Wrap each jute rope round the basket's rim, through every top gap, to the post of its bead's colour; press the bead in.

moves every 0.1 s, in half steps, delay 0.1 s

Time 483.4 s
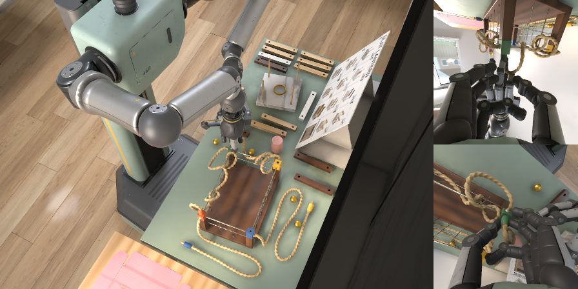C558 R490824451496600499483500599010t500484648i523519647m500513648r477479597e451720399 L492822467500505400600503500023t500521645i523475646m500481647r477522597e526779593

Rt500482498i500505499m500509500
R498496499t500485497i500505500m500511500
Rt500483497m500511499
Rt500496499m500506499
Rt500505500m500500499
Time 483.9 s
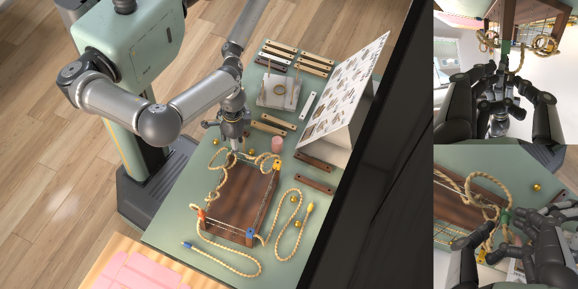C558 R490824451496600499483500599035t500469645i523524647m500522648r477479597e451720399 L492822467500505400600503500023t500521645i523475646m500481647r477522597e526779593

Rt500509501m500498500
Rt500509500m500497500
hold
hold
hold
R496462499 L530480504512502501500
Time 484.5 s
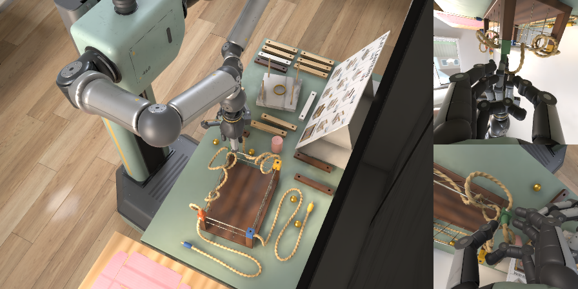C558 R490824451496600499483500599024t500477646i523524647m500520647r477479597e451720399 L492822467500505400600503500023t500521645i523475646m500481647r477522597e526779593

R496428501 L564460507524504504500
R496424501 L588448514534506505500
R495436496e479458502 L602444520542506507500
R492452490501502498500e473458499 L602448522548506507500
R489462480501504496500e466456495 L598452521553508504500
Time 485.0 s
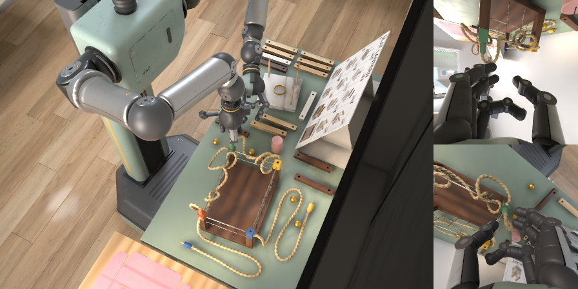C558 R490809451497600499483500599024t500478645i523524647m500519647r477479597e446711399 L510813470496527404600507498023t500521645i523475646m500480647r477522597e523758606

R483472472502506494500e461468485 L584456519557508503500
R477478465500508494500 L569456519562508502500
R471486455500512492500 L548458515569508498500
R469488448501512490500 L526460511572508495500
R463488438501514488500 L493466504573508491500e573416356
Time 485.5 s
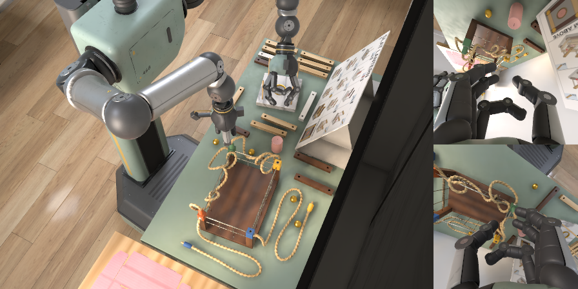C558 R486802443502600500490501600024t500478645i523524647m500519647r477479597e434704393 L531802476489572431599511496023t500521645i523475646m500480647r477522597e528744600

R457486430501516488500 L456476500572510489500e555398337
R452484425500518485500 L430486499570510486500e533386320
R453484423500518484500 L413498499566510485500e505386315
R459488437499516487500 L423502500554508486500e486406339
R478494467500508494500 L458504501529504491500e486452409
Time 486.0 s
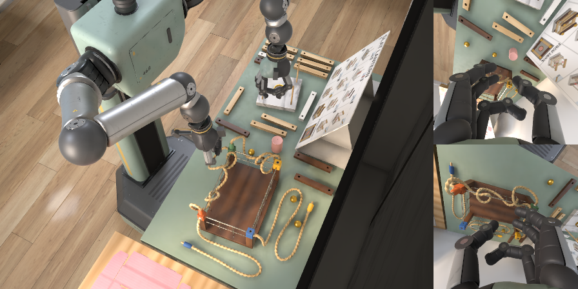C558 R476799424515599499505500600024t500478645i523524647m500519647r477479597e410706379 L522797479497599487600503493023t500521645i523475646m500481647r477522597e539718559

hold
hold
L500502506499502502500
R498498501
hold
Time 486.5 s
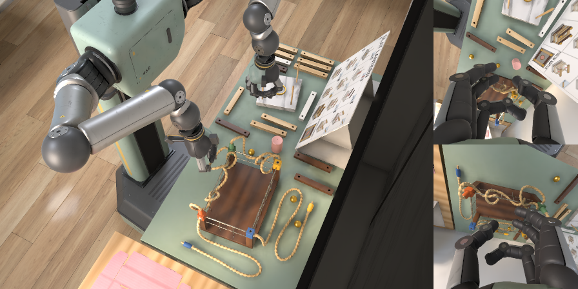C558 R474798420518598498509500600024t500478645i523524647m500519647r477479597e404708377 L517798479500600500600500492023t500521645i523475646m500481647r477522597e537711548

R494498498 L492498498
R496498499
hold
hold
hold
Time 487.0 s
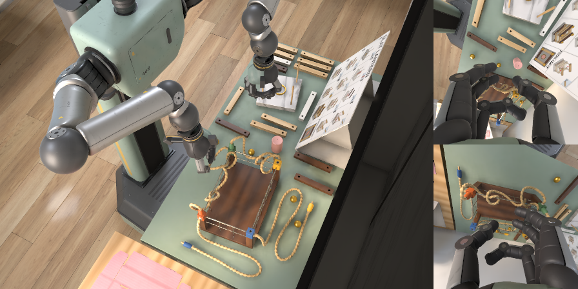C558 R473798419518598499509500600024t500478645i523524647m500519647r477479597e403708377 L516797479500600500600500491023t500521645i523475646m500481647r477522597e537711547

hold
B503501493
B509503478
B517506461
B523507448
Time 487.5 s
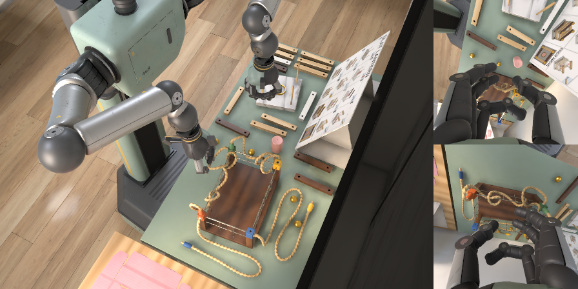C558 R471798417518598498512500599024t500478645i523524647m500519647r477479597e401708377 L516797476500600500599500488023t500521645i523475646m500481647r477522597e540712543

B528508438
B530509433
B529509434
L495496503 B525507443
B519505456
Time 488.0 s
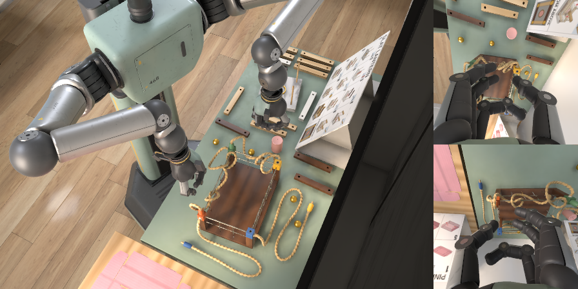C558 R462798397516598494536500593024t500478645i523524647m500519647r477479597e382708377 L520798443500600500593500464023t500521645i523475646m500481647r477522597e560711500

B512504470
B505502487
hold
hold
hold
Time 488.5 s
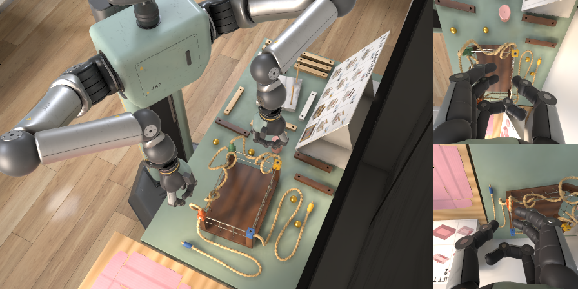C558 R457798393516598493542500591024t500478645i523524647m500519647r477479597e378708377 L519797434500600500590500457023t500521645i523475646m500481647r477522597e562711491

hold
hold
hold
hold
hold
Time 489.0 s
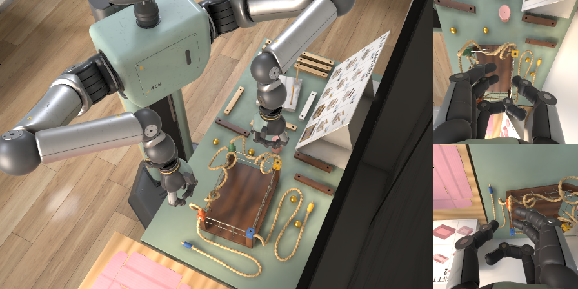C558 R458798393516598493542500591024t500478645i523524647m500519647r477479597e378708377 L519797434500600500591500457023t500521645i523475646m500481647r477522597e562711491

Rt500506500i500495500m500497500
hold
hold
hold
hold
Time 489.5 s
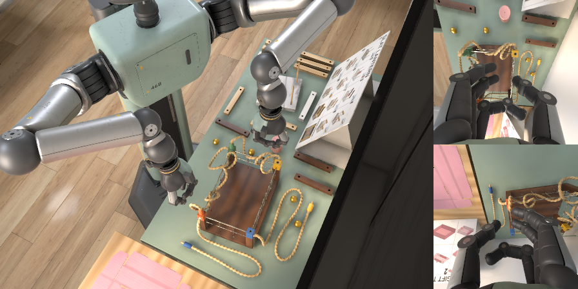C558 R458798393516598493542500591017t500483645i523520647m500517647r477479597e378708377 L519797434500600500591500457023t500521645i523475646m500481647r477522597e562711491

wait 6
R503500503
R503500505
hold
hold
hold
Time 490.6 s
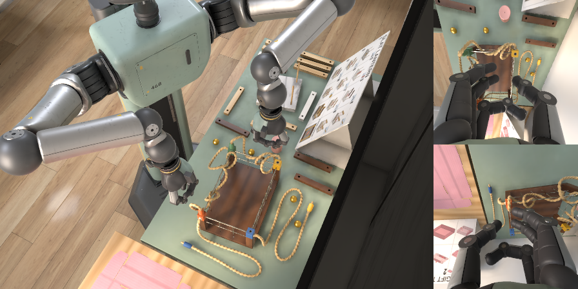C558 R458798393516598493542500591015t500484645i523520647m500517647r477479597e379708377 L519797434500600500591500457023t500521645i523475646m500481647r477522597e562711491

R506502477500502494500 L539526471500498500500e490488491
R516506450500504485500 L579552439502496499500e484486475
R517510438500506484500 L598560423502496499500e486510459
R517510438500506484500 L598564421502496499500e492532452
R518508443498506483500 L591566432501496498500e493542448
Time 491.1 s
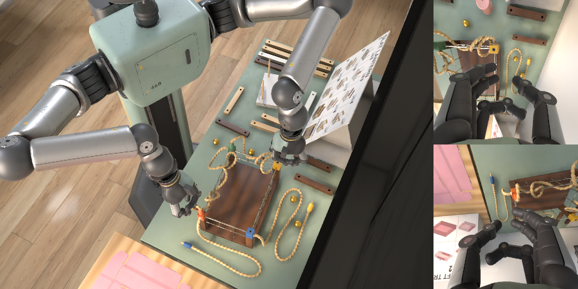C558 R462800381526596492545495589015t500484645i523520647m500517647r477479597e372714376 L537810419500600503592501460023t500521645i523475646m500480647r477522597e559713484

R517506445498506483500 L582570442
R517506445498506483500 L566578456499498498500
R518508443498506483500 L548590468
R518508443498506483500 L525600484499498498500
R516508448498506485500 L511600497
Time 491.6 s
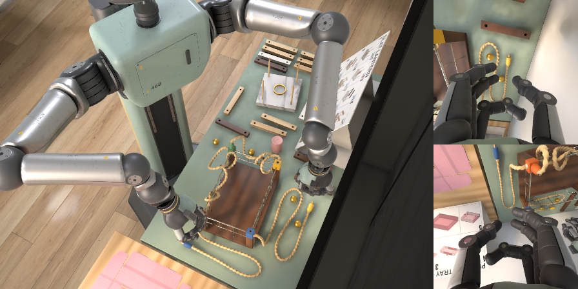C558 R467802366539592490549489587015t500484645i523520647m500517647r477479597e366720375 L553830408501600503592500462023t500521645i523475646m500480647r477522597e558724474

R508504469499504489500 L501564502
R502498492 L499520504
hold
hold
hold
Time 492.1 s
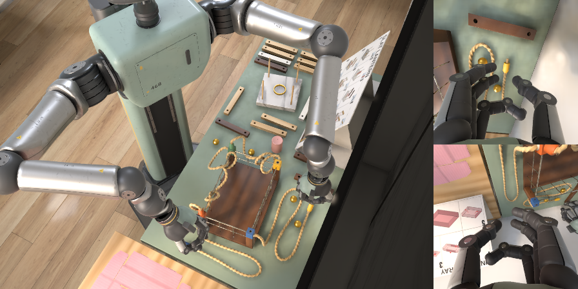C558 R469803360544589488550486585015t500484645i523520647m500517647r477479597e364724374 L553841408502600503593499462023t500521645i523475646m500480647r477522597e558732471

hold
R501500502 L501500502
R501500502 L505500504
R501498502
L501498502
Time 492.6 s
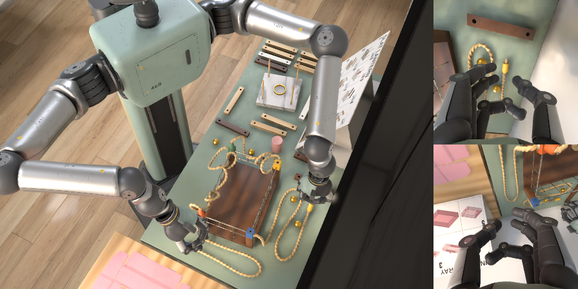C558 R469803360544589488550486585015t500484645i523520647m500517647r477479597e364724374 L554841408502600503593499462023t500521645i523475646m500480647r477522597e558733471

hold
hold
L499520502500504500500
L502544501500508500500
L502552501500508500500
L502546501500506500500e497540489
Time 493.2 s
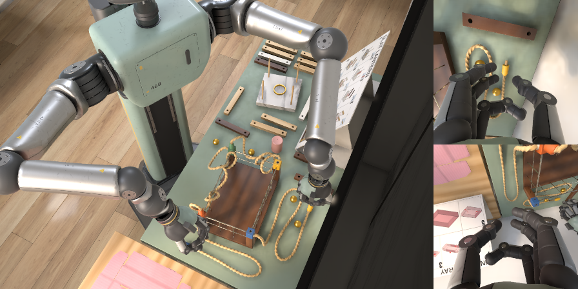C558 R469803360544589488550486585015t500484645i523520647m500517647r477479597e364724374 L554846408502600503591500459023t500521645i523475646m500480647r477522597e558736470

L500534500e496538491
L499522504e497530495
L499516504
L501516504
L499510502
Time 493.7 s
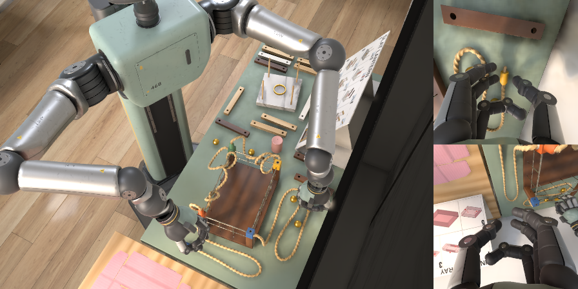C558 R469803360544589488550486585015t500484645i523520647m500517647r477479597e364724374 L555855408502600503590500457023t500521645i523475646m500480647r477522597e558743469

hold
hold
hold
Lt500495500m500505501
Lm500506500
Lm500506500
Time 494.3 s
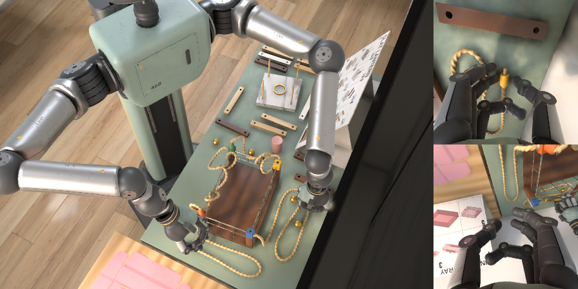C558 R469803360544589488550486585015t500484645i523520647m500517647r477479597e364724374 L554856407502600503590500457020t500519645i523475646m500482647r477522597e558744468

Lm500508499
Lm500508498
Lm500509497
Lt500497500
Lt500496500
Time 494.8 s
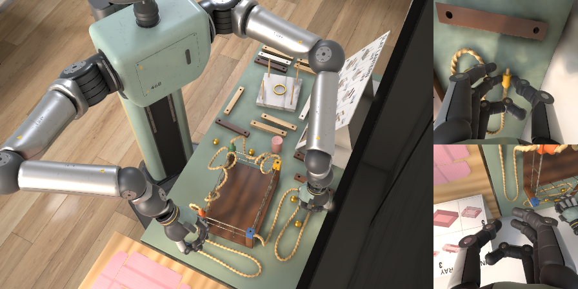C558 R469803360544589488550486585015t500484645i523520647m500517647r477479597e364724374 L555856408502600503590500457012t500518645i523475646m500488647r477522597e558744468

Lt500495499m500506498
Lt500494498
Lt500493498
Lt500492497
L501500502
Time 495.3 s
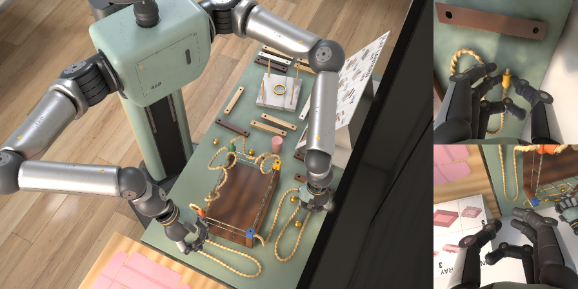C558 R469803360544589488550486585015t500484645i523520647m500517647r477479597e364724374 L555856407502600503590500457011t500516645i523475646m500488647r477522597e558744469

L507494506
L513488512
L528474518
L543464524
L548458528
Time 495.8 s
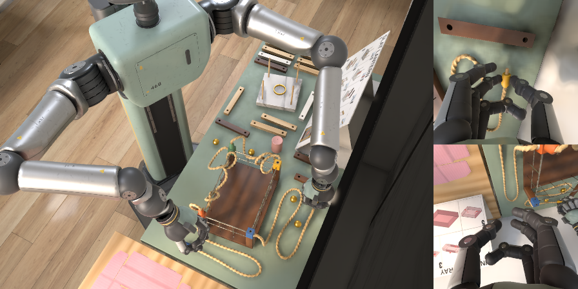C558 R469803360544589488550486585015t500484645i523520647m500517647r477479597e364724374 L559853410502600503590500457011t500516645i523475646m500487647r477522597e559742471

L548462530
L528476518
L509490507
L504496501500500500500t500503500
Lt500505500
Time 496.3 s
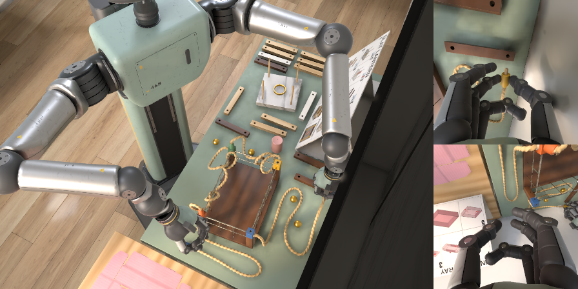C558 R469803360544589488550486585015t500484645i523520647m500517647r477479597e364724374 L567847414502600503590500457011t500514645i523475646m500486648r477522597e563738477

L500490494500498500500t500507500
L477454463502490501500t500506500
L451414430504482499500
L433392419504478501500t500501499
L425388432502476507500t500494499e446450446
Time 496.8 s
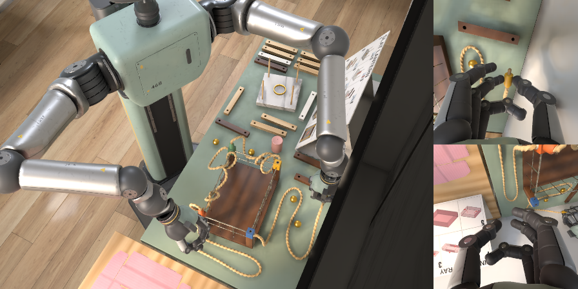C558 R469803360544589488550486585015t500484645i523520647m500517647r477479597e364724374 L560835405502600505594500465013t500522645i523475646m500491646r477522597e559734472

L426380453497474512500t500488499m500505498e458432472
L432376475494474515500t500489499m500506498e473426499
L440372498497470520500t500489499e483424518
L450374522506466524500t500487497e483426524
L460372541515464529500t500487496e477420529
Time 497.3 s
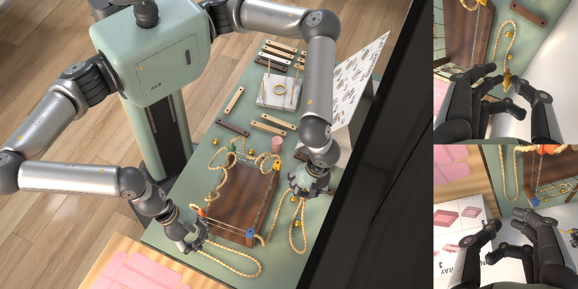C558 R469803360544589488550486585015t500484645i523520647m500517647r477479597e364724374 L542802397487599502599513491011t500517646i523475646m500489647r477522597e550716468

L473376555521464531500e473424530
L485376569522464533500e476426541
L494376581520464532500e481428555
L503380588514468531500e487436569
Re506494500 L505384586509472527500e493446579
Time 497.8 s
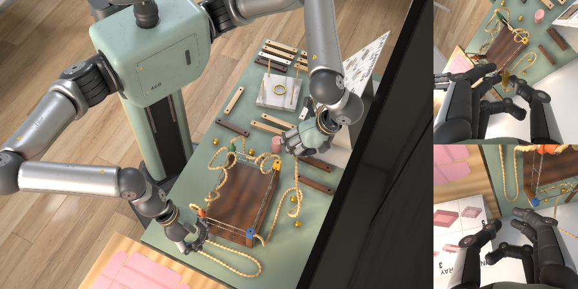C558 R469803360544589489550486585015t500484645i523520647m500517647r477479597e364724374 L536769413459591509589537527010t500514646i523475646m500486648r477522597e546695481

L489390578505474526500e496452582
L467402561504480522500e498468576
L440412546505484520500e505486566
L415420531507486521500e518504555
L397426519507488519500e536528537
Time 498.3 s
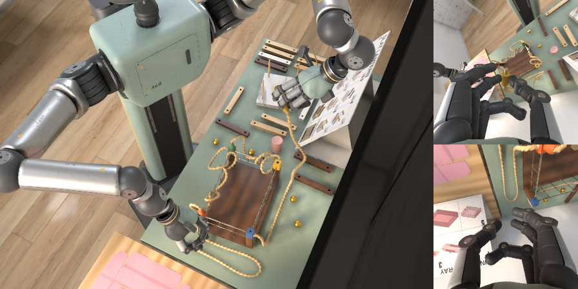C558 R469803360544589488550486585015t500484645i523520647m500517647r477479597e364724374 L526741429440580502572553546010t500514646i523475646m500486648r477522597e547684504

L390428515507490519500e544542522
L389432513507492519500e548554505
L387432512505490518500e547562486
L385430512505490518500
L389430511505490518500
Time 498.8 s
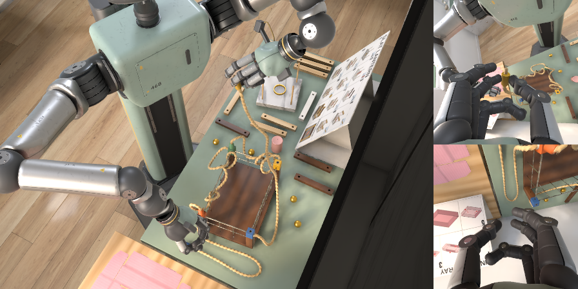C558 R469803360544589488550486585015t500484645i523520647m500517647r477479597e364724374 L496722433428570501558559556010t500514646i523475646m500486648r477522597e558696510

L385428512505490518500
L385432510505490520500
L385430510507488521500
L387430510507488521500
L385430512505490520500
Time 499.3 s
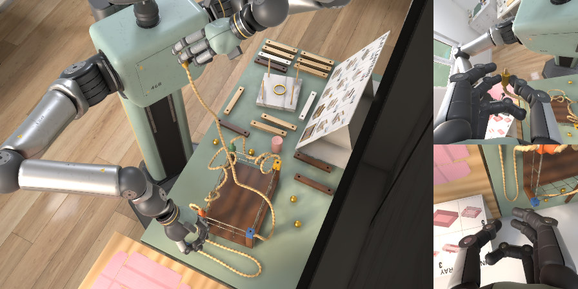C558 R469803360544589488550486585015t500484645i523520647m500517647r477479597e364724374 L465703435418558497543563565010t500514646i523475646m500486648r477522597e561708494

L385430512505490518500
L383430511507490519500
L391434512505492518500
L435460509503494511500
L480486505
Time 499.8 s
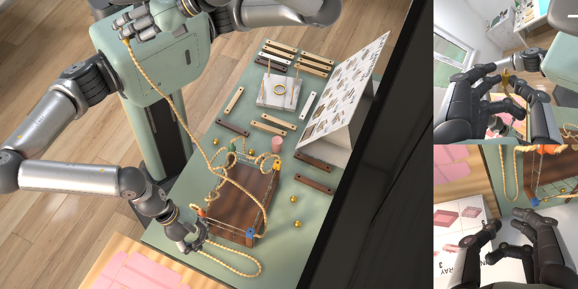C558 R469803360544589488550486585015t500484645i523520647m500517647r477479597e364724374 L435685438411546493528565571010t500514646i523475646m500486648r477522597e550705476

hold
hold
L501500504499500502500
hold
R497498503
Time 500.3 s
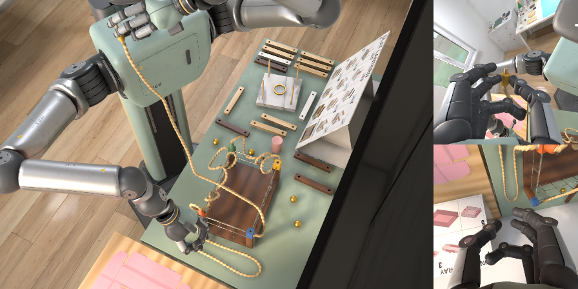C558 R469803360544589488550486585015t500484645i523520647m500517647r477479597e364724374 L435684438411544492526565571010t500514646i523475646m500486648r477522597e549705474

R497496503
hold
hold
hold
R499500502 L452470508502496507500
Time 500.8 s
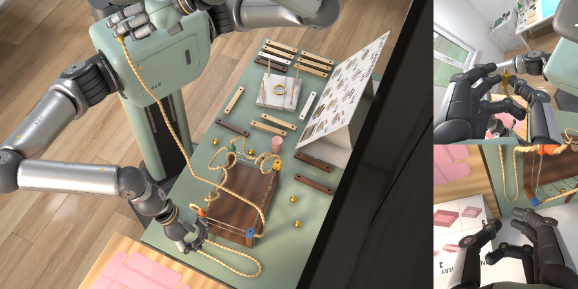C558 R469803360544589488550486585015t500484645i523520647m500517647r477479597e364724374 L435684438411544492526565571010t500514646i523475646m500486648r477522597e549705474

L412446511505494512500e450466470
L429460509504496509500e462474479
L476482497
L531482455507496506500
R505498504499498502500 L566476412510498509500
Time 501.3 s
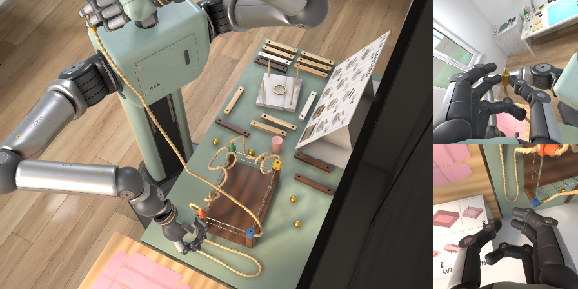C558 R468803360545589488550486585015t500484645i523520647m500517647r477479597e364724374 L422676437408539491520564574010t500514646i523475646m500486648r477522597e542700470

R503500503 L582490406504506509500
L583514425492516506500
L587544454477526500500
L595566480466536497500
L602584497457542497500
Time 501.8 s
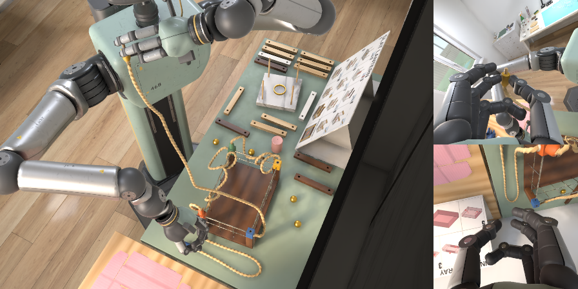C558 R468804360544589489549486586015t500484645i523520647m500517647r477479597e364724374 L444680417406535501527570566010t500514646i523475646m500486648r477522597e546706470

L607596504452546495500
R503498503 L604598508448548492500
L600598507448548492500
L594600505448550492500
L591606502448550492500
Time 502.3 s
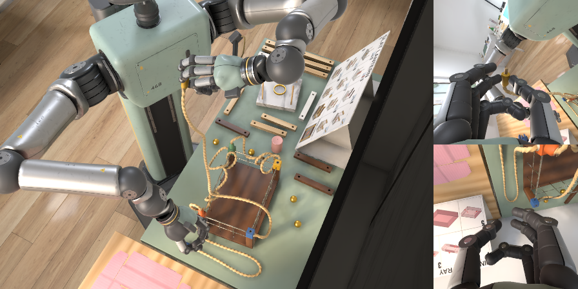C558 R469803360544589489549487586015t500484645i523520647m500517647r477479597e364724374 L473707417413544523548587513010t500514646i523475646m500486648r477522597e554706481

L580610495450550493500
L570618488452550493500
L555628480452550493500
L542634474454550494500
L537636473455550492500
